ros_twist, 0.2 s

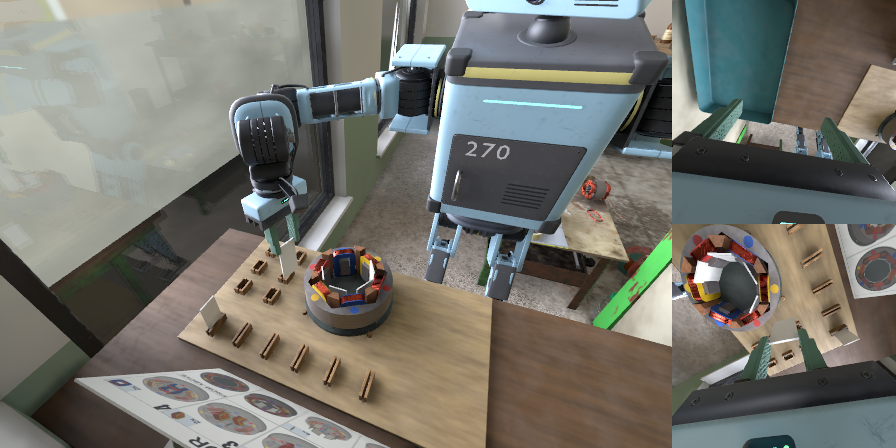R 472 -388 1073, 1 1 -100, 96 -28 1, 39. L 529 372 1228, 0 0 -100, 0 -100 0, 110. Base. Camera 840 -101 1474, -71 -33 -63, -39 92 -5

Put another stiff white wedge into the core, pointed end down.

right_twist: {linear: {x: -0.198, y: 0.127, z: 0.000}, angular: {x: 0.04, y: -0.03, z: -0.51}}
right_gripper: {position: 0.030}
left_twist: {linear: {x: 0.000, y: 0.000, z: 0.000}, angular: {x: 0.00, y: 0.00, z: 0.00}}
left_gripper: {position: 0.110}
cmd_vel: {linear: {x: 0.000, y: 0.000}, angular: {z: 0.00}}
